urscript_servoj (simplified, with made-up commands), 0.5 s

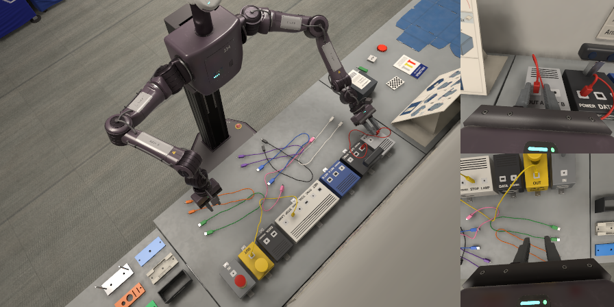R joints 124 71 -127 99 -71 3 -64, 516 -411 212, 25 0 -97, 0 -100 0, 30. L joints 73 51 -120 63 15 -12 -74, 726 408 68, 90 -1 -44, -1 -100 0, 26. Torso joints 761. Base. Camera 946 -539 1438, -40 24 -88, 67 74 -10
right: servoj([2.1603, 1.2394, -2.2096, 1.7221, -1.2359, 0.0588, -1.1161])
right: rq_move(187)
left: servoj([1.2734, 0.8833, -2.1012, 1.0953, 0.2684, -0.2119, -1.2970])
left: rq_move(195)
set_torso([0.761])
set_base([0.000, 0.000, 0.0000])

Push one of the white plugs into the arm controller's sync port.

right: servoj([2.1573, 1.2355, -2.2102, 1.7174, -1.2334, 0.0608, -1.1167])
left: servoj([1.5104, 1.0844, -2.1635, 1.3546, -0.0289, -0.0471, -1.4640])
